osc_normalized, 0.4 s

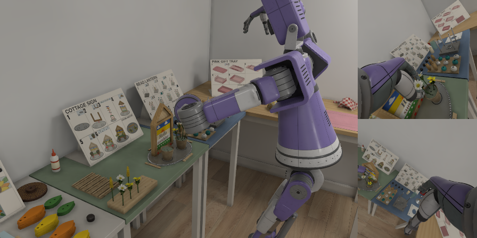R 301 -383 588, 0 0 -100, 100 0 0, 96, tips 15 -12 123, 21 106 124, 4 106 125, -13 107 122. L 501 9 170, 18 -19 -96, -70 67 -26, 28, tips 17 -25 124, 20 -68 125, 4 -68 125, -10 -40 66. Base. Camera -223 1258 799, 48 -79 -39, -86 -52 0

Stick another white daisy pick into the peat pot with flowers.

[0.000, 0.000, 0.000, 0.000, 0.000, 0.000, -1.00, 0.000, 0.000, 0.000, 0.000, 0.000, 0.000, 0.000, 0.000, 0.000, 0.000, 0.000, 0.000, 0.012, -0.026, -0.039, 0.000, 0.000, 0.000, 0.73, 0.000, 0.000, 0.000, 0.000, 0.000, 0.000, 0.000, 0.000, 0.000, 0.000, 0.000, 0.000, 0.000, 0.000, 0.000]
